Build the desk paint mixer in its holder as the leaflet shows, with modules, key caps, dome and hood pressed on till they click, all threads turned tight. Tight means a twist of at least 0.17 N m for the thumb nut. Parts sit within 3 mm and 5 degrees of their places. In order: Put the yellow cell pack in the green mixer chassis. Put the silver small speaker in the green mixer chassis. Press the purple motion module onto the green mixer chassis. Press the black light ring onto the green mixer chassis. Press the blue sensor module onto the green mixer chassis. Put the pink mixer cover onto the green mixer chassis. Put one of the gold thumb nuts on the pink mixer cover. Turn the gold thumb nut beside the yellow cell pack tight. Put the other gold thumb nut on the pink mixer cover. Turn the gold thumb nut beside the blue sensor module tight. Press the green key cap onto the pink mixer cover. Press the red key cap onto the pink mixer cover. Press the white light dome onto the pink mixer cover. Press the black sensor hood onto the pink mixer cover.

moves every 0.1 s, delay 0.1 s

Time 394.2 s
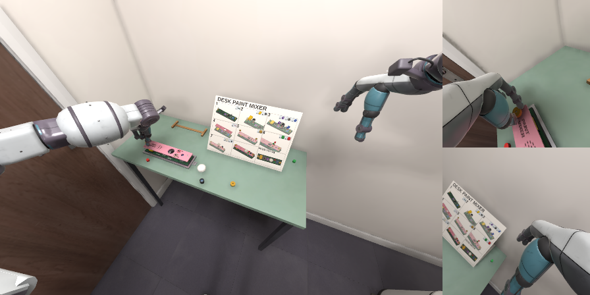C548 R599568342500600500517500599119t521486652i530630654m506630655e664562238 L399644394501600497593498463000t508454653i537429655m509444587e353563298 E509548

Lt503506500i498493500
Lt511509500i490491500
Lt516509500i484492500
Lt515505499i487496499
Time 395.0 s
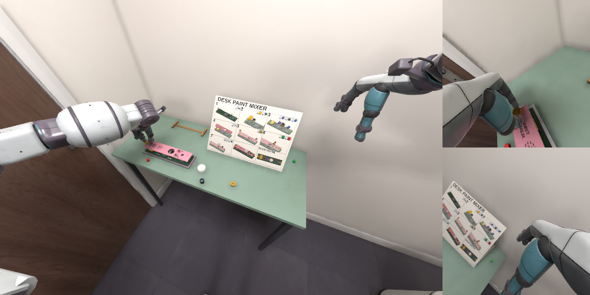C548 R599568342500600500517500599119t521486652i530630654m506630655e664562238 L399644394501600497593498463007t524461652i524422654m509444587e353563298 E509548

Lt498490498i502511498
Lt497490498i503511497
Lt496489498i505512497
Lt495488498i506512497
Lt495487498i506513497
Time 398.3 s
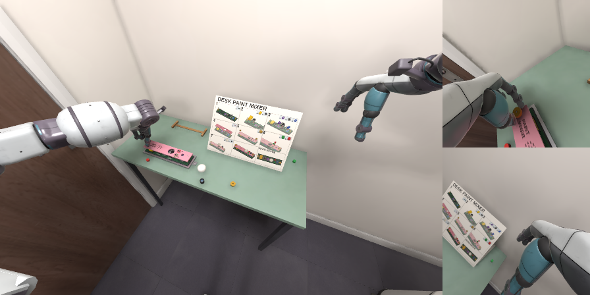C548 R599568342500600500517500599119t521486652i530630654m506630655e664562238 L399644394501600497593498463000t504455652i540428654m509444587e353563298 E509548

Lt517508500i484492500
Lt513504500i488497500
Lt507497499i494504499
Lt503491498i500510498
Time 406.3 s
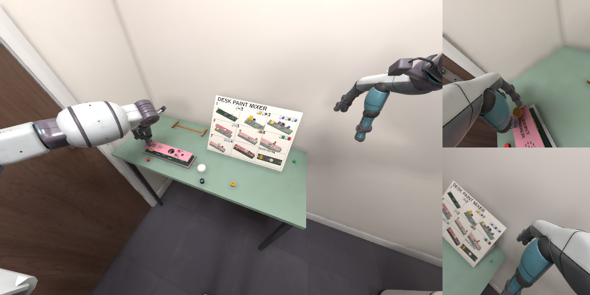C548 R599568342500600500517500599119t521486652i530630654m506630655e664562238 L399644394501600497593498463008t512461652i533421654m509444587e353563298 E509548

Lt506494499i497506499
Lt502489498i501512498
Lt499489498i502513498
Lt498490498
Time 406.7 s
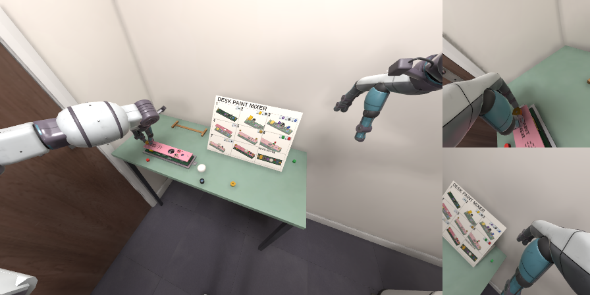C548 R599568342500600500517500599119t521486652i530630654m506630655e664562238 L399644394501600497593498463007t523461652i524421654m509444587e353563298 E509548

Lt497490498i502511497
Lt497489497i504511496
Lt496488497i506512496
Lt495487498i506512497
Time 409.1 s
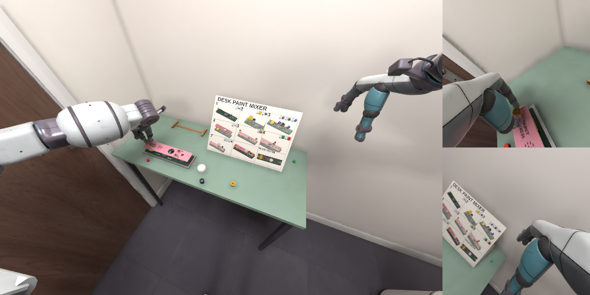C548 R599568342500600500517500599119t521486652i530630654m506630655e664562238 L399644394501600497593498463006t519459653i526422655m509444587e353563298 E509548

Lt497486497i505514496
Lt498486498i502514497
hold
Lt497497500i503502500
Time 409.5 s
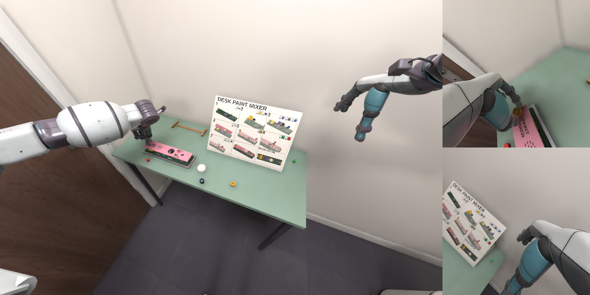C548 R599568342500600500517500599119t521486652i530630654m506630655e664562238 L399644394501600497593498463000t510456652i535427654m509444587e353563298 E509548

Lt495500499i505499499
Lt496501499i504498499
Lt501505500i499494500
Lt509509500i491491500
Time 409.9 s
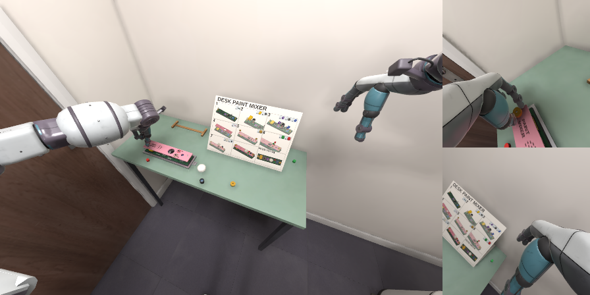C548 R599568342500600500517500599119t521486652i530630654m506630655e664562238 L399644394501600497593498463000t506454652i539429654m509444587e353563298 E509548

Lt516509500i485492500
Lt516506500i486495500
Lt510500500i492501500
Lt505493499i498508499
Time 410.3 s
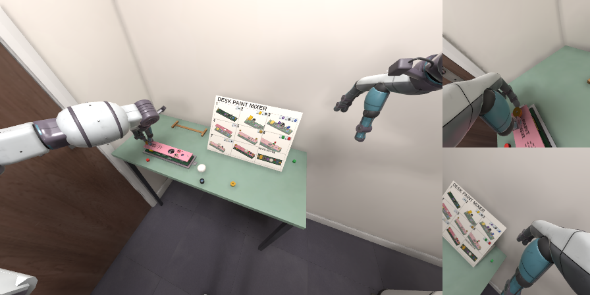C548 R599568342500600500517500599119t521486652i530630654m506630655e664562238 L399644394501600497593498463011t519464652i526419654m509444587e353563298 E509548

Lt502488498i501512498
Lt499489498i502512498
Lt498490498i502511497
Lt497490498i503511497
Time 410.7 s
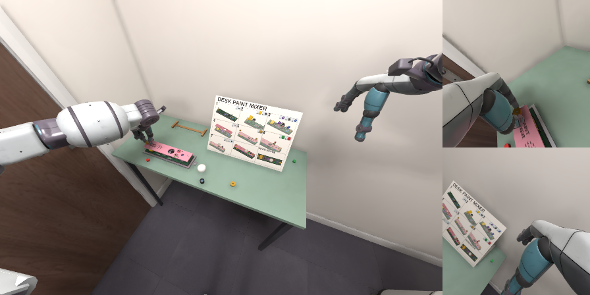C548 R599568342500600500517500599119t521486652i530630654m506630655e664562238 L399644394501600497593498463007t523460652i524422655m509444587e353563298 E509548

Lt496489497i504511496
Lt495488497i505512496
Lt495487498i505513497
Lt496486498i505513497
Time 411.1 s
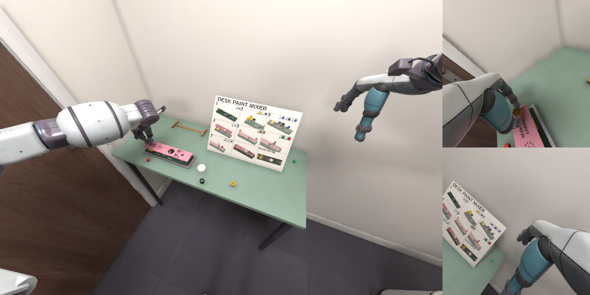C548 R599568342500600500517500599119t521486652i530630654m506630655e664562238 L399644394501600497593498463005t517460652i529423654m509444587e353563298 E509548

Lt497485498i503514497
Lt499486498i501513497
Lt496496500i503503500
Lt495499499i504500499
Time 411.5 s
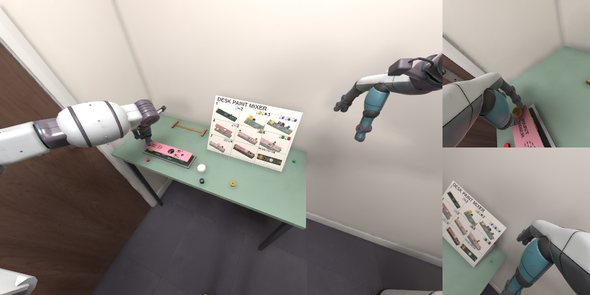C548 R599568342500600500517500599119t521486652i530630654m506630655e664562238 L400644394501600497593498463000t509455653i536428655m509444587e353563298 E509548

Lt495501499i505499499
Lt499503499i501496499
Lt506507500i494493500
Lt514509500i487491500
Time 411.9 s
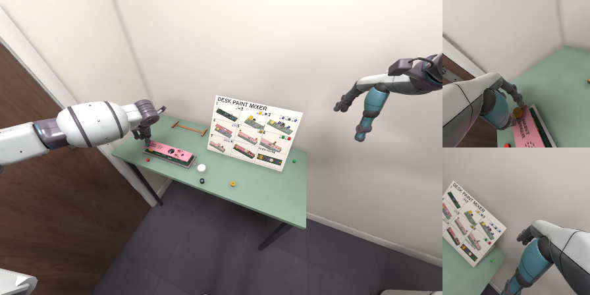C548 R599568342500600500517500599119t521486652i530630654m506630655e664562238 L399644394501600497593498463000t505456652i540426654m509444587e353563298 E509548

Lt517508500i485493500
Lt512503500i489498500
Lt506496499i495505499
Lt502489498i500511499
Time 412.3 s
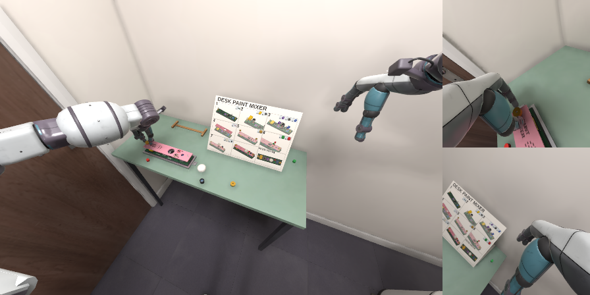C548 R599568342500600500517500599119t521486652i530630654m506630655e664562238 L399644394501600497593498463012t523464652i524419654m509444587e353563298 E509548

Lt501487498i501513498
Lt498490498i502512498
Lt497490498
Lt496490498i504512497
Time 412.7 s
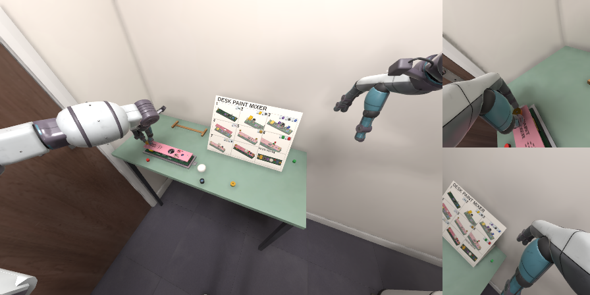C548 R599568342500600500517500599119t521486652i530630654m506630655e664562238 L399644394501600497593498463006t522460652i523422655m509444587e353563298 E509548

Lt496489498i505512497
Lt496488498i506513497
Lt496487497i505513496
Lt497486498i504514497
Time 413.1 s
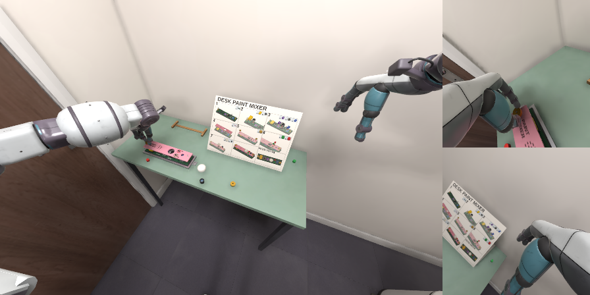C548 R599568342500600500517500599119t521486652i530630654m506630655e664562238 L399644394501600497593498463004t515458653i530424655m509444587e353563298 E509548

Lt499486498i503514497
Li501513497
Lt496498499i503502499
Lt495501499i504498499
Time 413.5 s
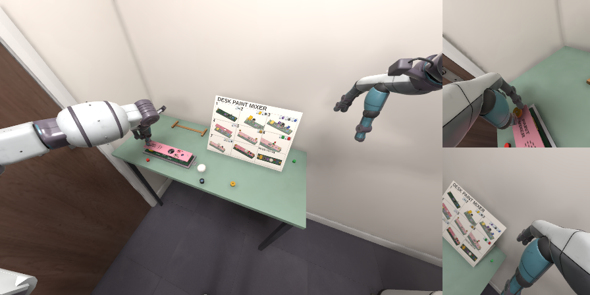C548 R599568342500600500517500599119t521486652i530630654m506630655e664562238 L400644394501600497593498463000t508454653i537430655m509444587e353563298 E509548

Lt497503500i503496500
Lt503506500i498493500
Lt511509500i490491500
Lt516508500i484492500
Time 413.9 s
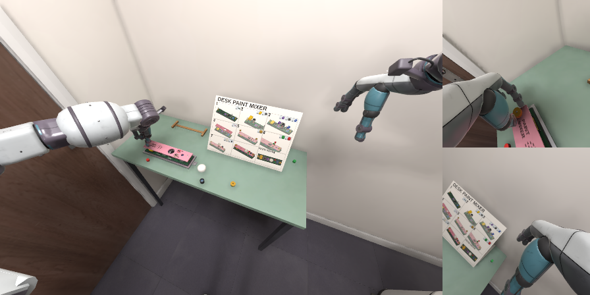C548 R599568342500600500517500599119t521486652i530630654m506630655e664562238 L399644394501600497593498463003t507458652i538424654m509444587e353563298 E509548

Lt515505500i487496500
Lt509498499i493503499
Lt504492499i499509499
Lt501488498i501513498
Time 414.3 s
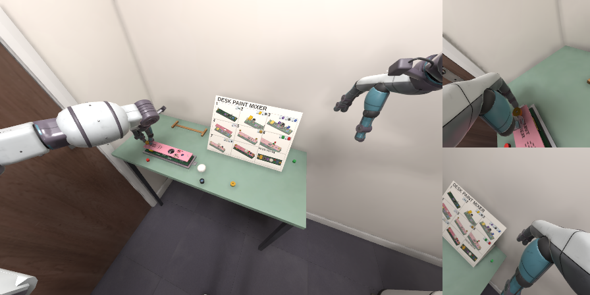C548 R599568342500600500517500599119t521486652i530630654m506630655e664562238 L399644394501600497593498463011t523463652i524419654m509444587e353563298 E509548

Lt499489498i502512498
Lt498490498
Lt497490498i503511497
Lt495489498i504512497
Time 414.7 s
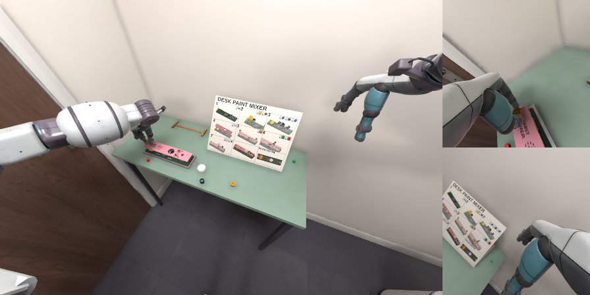C548 R599568342500600500517500599119t521486652i530630654m506630655e664562238 L399644394501600497593498463007t522460653i524422655m509444587e353563298 E509548

Lt495488497i506512496
Lt495487497i506513496
Lt496486497i505514496
Lt498486498i503513497
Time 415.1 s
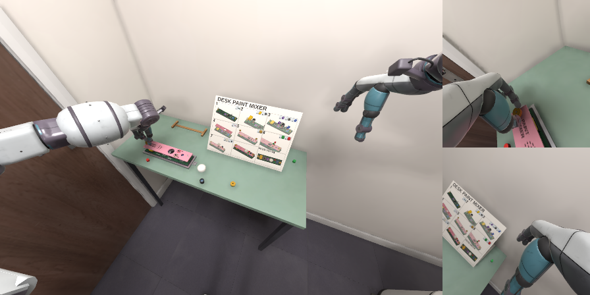C548 R599568342500600500517500599119t521486652i530630654m506630655e664562238 L399644394501600497593498463003t515458652i532425654m509444587e353563298 E509548

Lt499486498i501513497
Lt496496500i503503500
Lt495500500i504500500
Lt495502500i503498500
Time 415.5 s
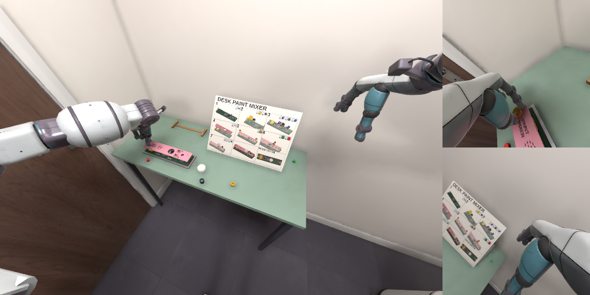C548 R599568342500600500517500599119t521486652i530630654m506630655e664562238 L400644394501600497593498463000t508454653i538429654m509444587e353563298 E509548

Lt500504500i500495500
L500500500t508508500i493492500
Lt515509500i486491500
Lt516507500i485494500
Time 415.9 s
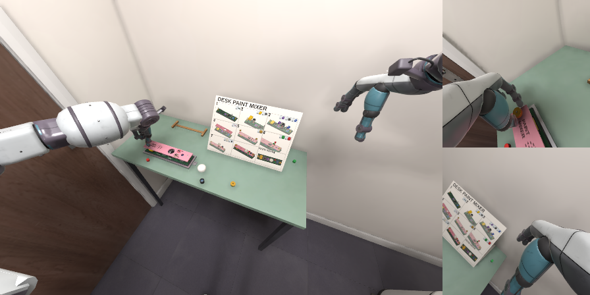C548 R599568342500600500517500599119t521486652i530630654m506630655e664562238 L399644394501600497593498463005t510459653i536423654m509444587e353563298 E509548

Lt511501499i490499499
Lt506494499i497506499
Lt502489498i501512498
Lt499489498i502513498
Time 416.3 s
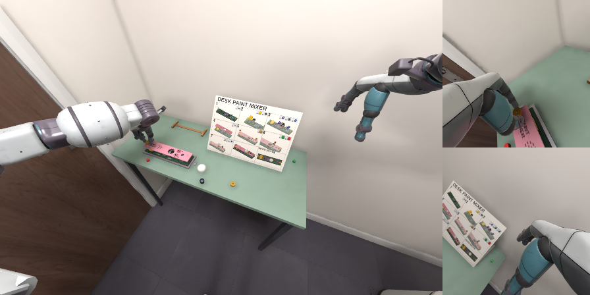C548 R599568342500600500517500599119t521486652i530630654m506630655e664562238 L399644394501600497593498463008t524461652i524421654m509444587e353563298 E509548

Lt498491498
Lt497490498i502511497
Lt496490498i504511497
Lt495489498i505512497
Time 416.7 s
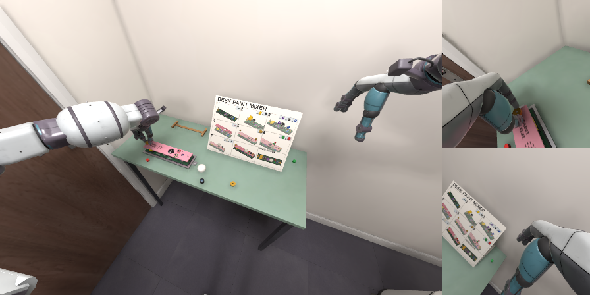C548 R599568342500600500517500599119t521486652i530630654m506630655e664562238 L399644394501600497593498463006t521459653i524422655m509444587e353563298 E509548

Lt495488498i506513497
Lt496487498i505513497
Lt497486498i503514497
Lt499486498i502513497
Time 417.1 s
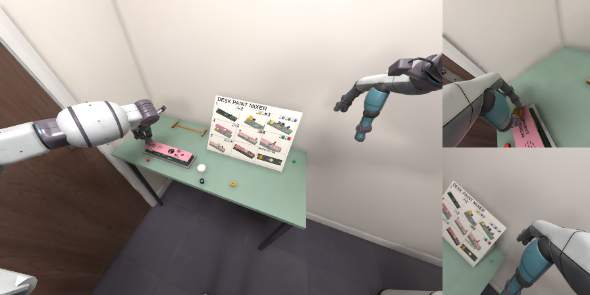C548 R599568342500600500517500599119t521486652i530630654m506630655e664562238 L399644394501600497593498463003t514458653i532425655m509444587e353563298 E509548

Lt496496499i503504499
Lt496499499i504501499
Lt495501499i504498499
Lt498503500i502497500
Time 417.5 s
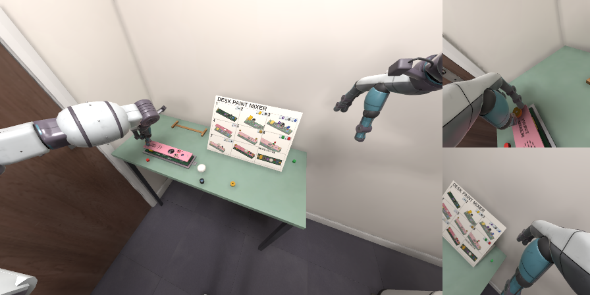C548 R599568342500600500517500599119t521486652i530630654m506630655e664562238 L400644394501600497593498463000t507455652i538429654m509444587e353563298 E509548

Lt504506500i496493500
Lt513509500i489491500
Lt517508500i484492500
Lt514504500i488497500
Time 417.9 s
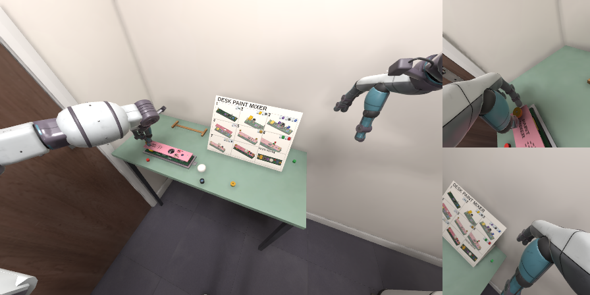C548 R599568342500600500517500599119t521486652i530630654m506630655e664562238 L399644394501600497593498463006t510460652i535422654m509444587e353563298 E509548

Lt507497499i494504499
Lt503490498i500510498
Lt501487498i501513498
Lt499490498i502512498
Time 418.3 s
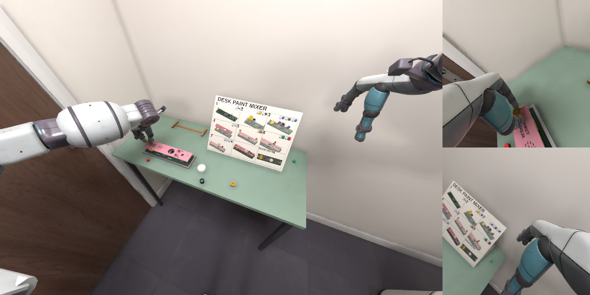C548 R599568342500600500517500599119t521486652i530630654m506630655e664562238 L399644394501600497593498463007t523461652i524421654m509444587e353563298 E509548

Lt498490498
Lt497490498i504512497
Lt496489498i505512497
Lt495488497i506513496
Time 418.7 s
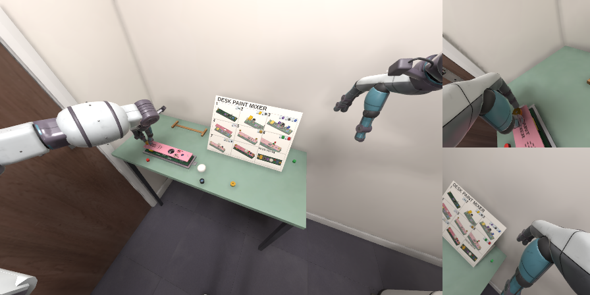C548 R599568342500600500517500599119t521486652i530630654m506630655e664562238 L399644394501600497593498463006t521460653i526422655m509444587e353563298 E509548

Lt495487497i505514496
Lt496486498i504514497
Lt498486498i502514497
Lt500486498i500513497
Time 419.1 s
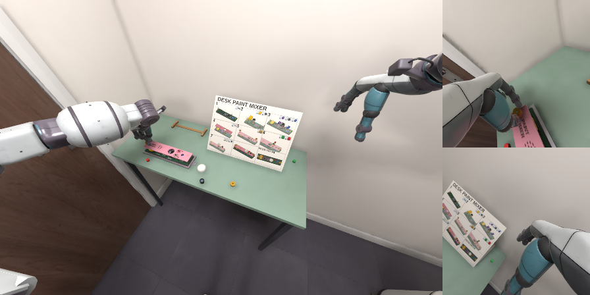C548 R599568342500600500517500599119t521486652i530630654m506630655e664562238 L399644394501600497593498463002t513457652i534425654m509444587e353563298 E509548

Lt496498500i503502500
Lt495501500i504499500
Lt496502500i504498499
Lt501505500i499494500
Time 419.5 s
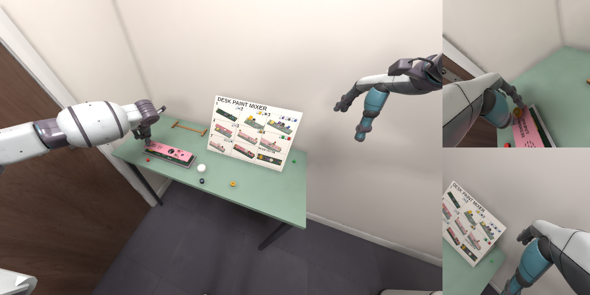C548 R599568342500600500517500599119t521486652i530630654m506630655e664562238 L399644394501600497593498463000t506454653i538429655m509444587e353563298 E509548

Lt509509500i491492500
Lt516509500i485491500
Lt516507500i486495500
Lt510500499i492501499
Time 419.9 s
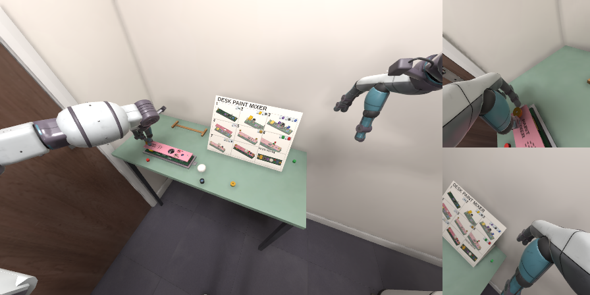C548 R599568342500600500517500599119t521486652i530630654m506630655e664562238 L399644394501600497593498463010t517463653i529419654m509444587e353563298 E509548

Lt505493499i498508499
Lt502488498i501512498
Lt499489498i502512498
Lt498490498
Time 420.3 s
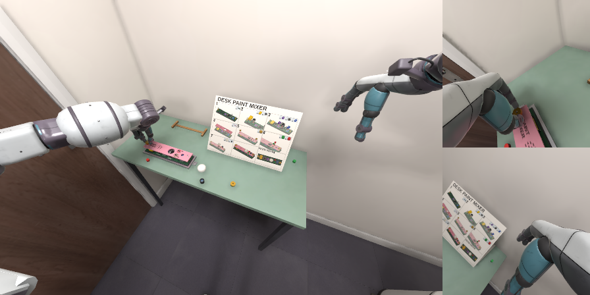C548 R599568342500600500517500599119t521486652i530630654m506630655e664562238 L399644394501600497593498463006t523460652i524422654m509444587e353563298 E509548

Lt497490498i503511497
Lt496490498i504512497
Lt495489497i505512496
Lt495488497i505513496
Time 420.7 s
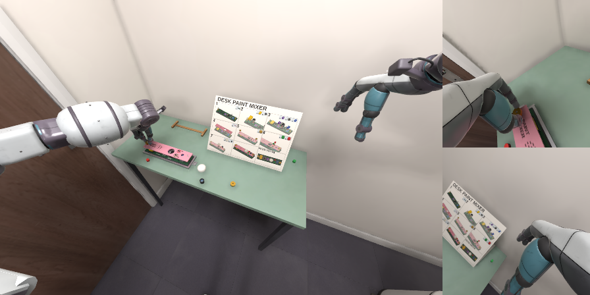C548 R599568342500600500517500599119t521486652i530630654m506630655e664562238 L399644394501600497593498463005t519459653i527422655m509444587e353563298 E509548

Lt496486498i505514497
Lt497486498
Lt499486498i502513497
Lt496496499i503503499
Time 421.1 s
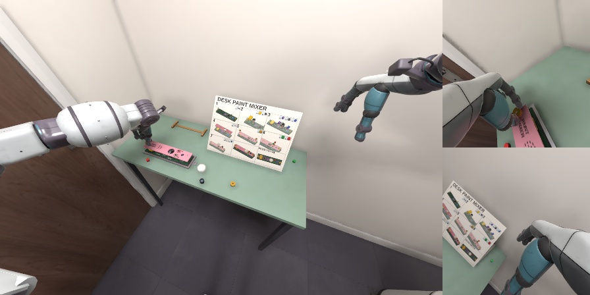C548 R599568342500600500517500599119t521486652i530630654m506630655e664562238 L400644394501600497593498463000t510455653i535427655m509444587e353563298 E509548

Lt495500500i504500500
Lt495501500i504498500
Lt499503500i501496500
Lt507507500i495493500
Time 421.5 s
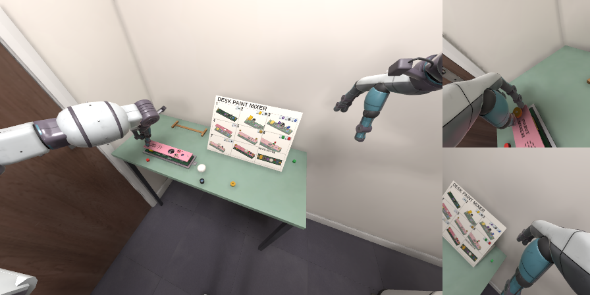C548 R599568342500600500517500599119t521486652i530630654m506630655e664562238 L399644394501600497593498463000t505455653i540428654m509444587e353563298 E509548

Lt514509500i487491500
Lt517508500i485493500
Lt512503499i489498499
Lt506496499i495505499
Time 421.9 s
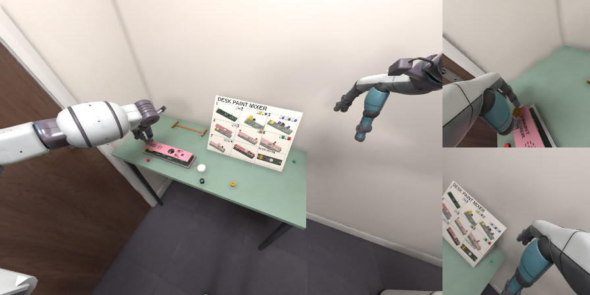C548 R599568342500600500517500599119t521486652i530630654m506630655e664562238 L399644394501600497593498463012t520464653i526419654m509444587e353563298 E509548

Lt502489498i500511498
Lt501488498i502513498
Lt498490498
Lt497490498
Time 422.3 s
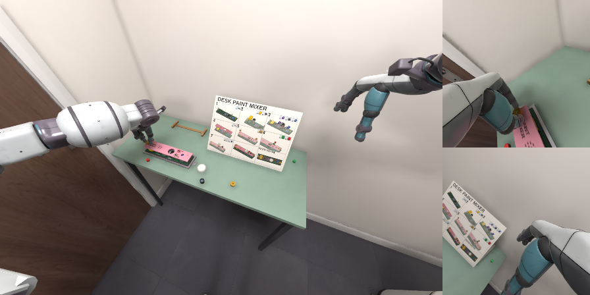C548 R599568342500600500517500599119t521486652i530630654m506630655e664562238 L399644394501600497593498463007t523460652i524421654m509444587e353563298 E509548

Lt496490498i503512497
Lt495489497i505513496
Lt495488497i506513496
Lt496487498i506514497
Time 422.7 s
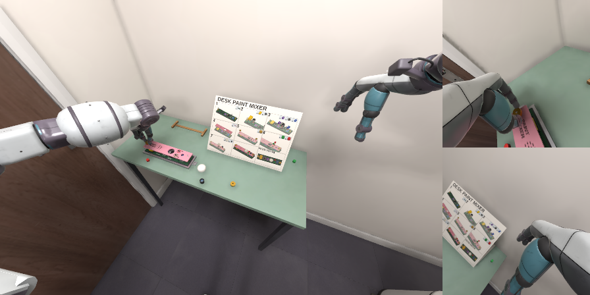C548 R599568342500600500517500599119t521486652i530630654m506630655e664562238 L399644394501600497593498463005t518459652i528422655m509444587e353563298 E509548

Lt497486498i504514497
Lt499486498i502514497
Lt501487498
Lt496499500i503502499
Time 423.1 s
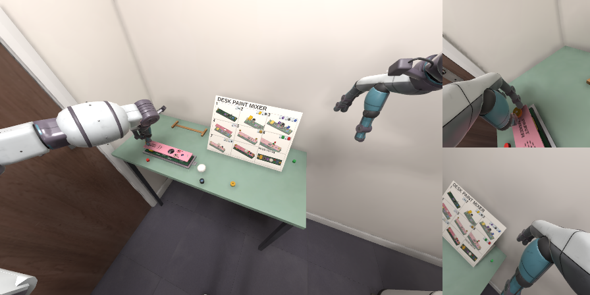C548 R599568342500600500517500599119t521486652i530630654m506630655e664562238 L400644394501600497593498463000t509454652i536428655m509444587e353563298 E509548

Lt495502500i505499499
Lt497503500i504497500
Lt503506500i498494500
Lt511509500i490491500
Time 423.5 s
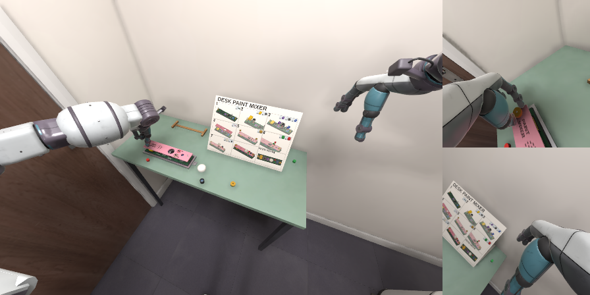C548 R599568342500600500517500599119t521486652i530630654m506630655e664562238 L399644394501600497593498463000t505455652i540427654m509444587e353563298 E509548

Lt516509500i484492500
Lt515505500i487496500
Lt509498499i493503499
Lt504491498i499509498
